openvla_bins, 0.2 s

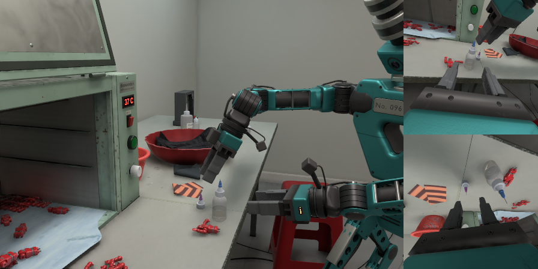R 14 103 891, -48 87 10, 16 20 -97, 41. L 130 158 801, -89 9 45, 43 -20 88, 56. Camera 1150, 1 -97 -23

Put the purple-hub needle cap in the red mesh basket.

125 132 133 130 109 133 110 139 122 122 128 128 128 152
